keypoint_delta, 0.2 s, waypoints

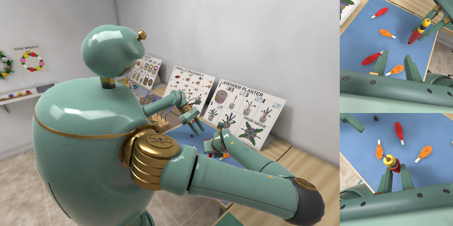R 184 588 627, -3 80 60, 100 -1 5, 19. L 143 553 737, 55 71 -44, -62 0 -78, 38. Base. Camera 688, -1 51 86, 100 2 0

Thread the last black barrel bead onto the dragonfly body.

R500499501519500500482500498 L455553534557501559510500581 B500500500
